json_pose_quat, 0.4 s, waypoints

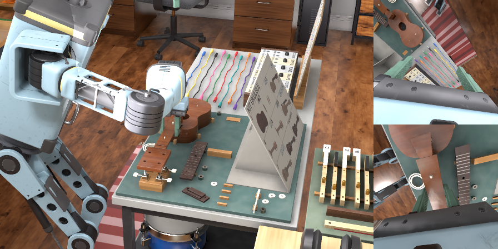R 388 -111 901, 0 1 -100, 98 -21 0, 37. L 366 282 1210, 0 0 -100, -42 91 0, 110. Base. Camera 494 -1782 1878, -3 87 -49, 100 4 1
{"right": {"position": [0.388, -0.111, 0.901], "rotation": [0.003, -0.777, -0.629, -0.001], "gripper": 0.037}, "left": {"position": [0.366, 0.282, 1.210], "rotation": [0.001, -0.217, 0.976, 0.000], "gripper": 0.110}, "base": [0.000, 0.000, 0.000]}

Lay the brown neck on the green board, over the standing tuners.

{"right": {"position": [0.388, -0.110, 0.889], "rotation": [-0.002, -0.777, -0.629, 0.000], "gripper": 0.027}}
